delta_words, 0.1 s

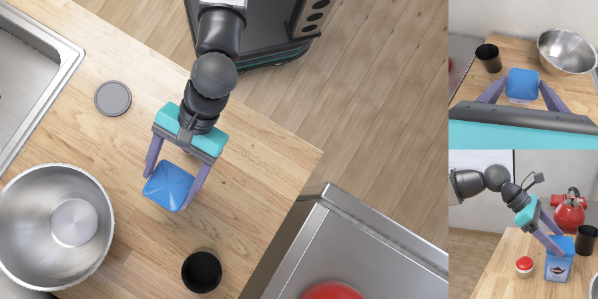R -112 785 38, -35 71 -61, -86 0 51, 89. Camera 1842, 0 99 14, 100 0 0

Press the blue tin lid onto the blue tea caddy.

R down 3 close 16
